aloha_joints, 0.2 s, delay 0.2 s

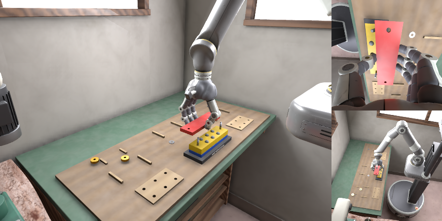R joints 3 32 14 125 -24 29 12, 485 72 122, 0 0 -100, 100 10 0, 50, tips 0 -37 175, 30 36 178, 0 36 178, -30 36 178. Torso joints 824. Base. Camera -1 708 516, 67 -62 -40, -68 -73 0
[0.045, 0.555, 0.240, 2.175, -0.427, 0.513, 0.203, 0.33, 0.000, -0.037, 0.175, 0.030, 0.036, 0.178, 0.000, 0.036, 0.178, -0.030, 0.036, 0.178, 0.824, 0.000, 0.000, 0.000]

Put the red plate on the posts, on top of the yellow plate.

[0.022, 0.507, 0.209, 2.295, -0.427, 0.418, 0.261, 0.23, 0.000, -0.005, 0.164, 0.030, 0.018, 0.174, 0.000, 0.018, 0.174, -0.030, 0.018, 0.173, 0.824, 0.000, 0.000, 0.000]
